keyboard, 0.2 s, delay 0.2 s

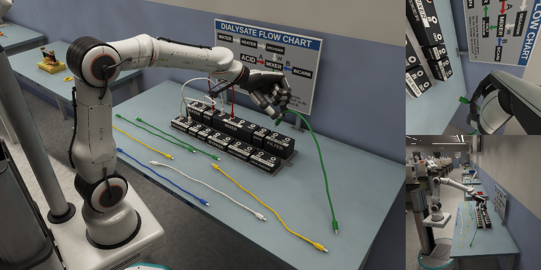R 248 601 944, 55 62 -55, 64 11 76, 0, tips 24 57 154, 27 76 158, 9 65 89, -14 62 79, -31 60 72. Base. Camera 836, -3 57 82, 100 5 0

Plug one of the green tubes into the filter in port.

> d5 f25 w39 k2 q4 l5
